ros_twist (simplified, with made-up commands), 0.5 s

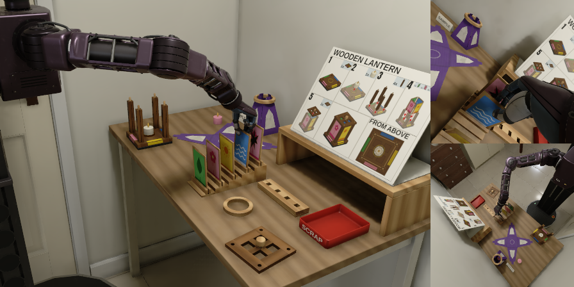R 608 -258 967, 0 0 -100, 100 -5 0, 12, tips 13 27 105, 20 52 106, 5 51 106, -8 33 55, -18 33 50. Base. Camera -144 -1269 1512, 49 76 -42, 84 -54 1

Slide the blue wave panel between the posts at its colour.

twist: {linear: {x: -0.001, y: 0.000, z: -0.016}, angular: {x: 0.00, y: 0.00, z: 0.00}}
gripper: {position: 0.000}
thumb: {thumb_x: 0.001, thumb_y: 0.014, thumb_z: -0.004}
index: {index_x: 0.000, index_y: -0.011, index_z: -0.002}
middle: {middle_x: 0.000, middle_y: -0.010, middle_z: -0.002}
ring: {ring_x: 0.000, ring_y: 0.000, ring_z: 0.000}
little: {little_x: 0.000, little_y: 0.000, little_z: 0.000}
cmd_vel: {linear: {x: 0.000, y: 0.000}, angular: {z: 0.000}}
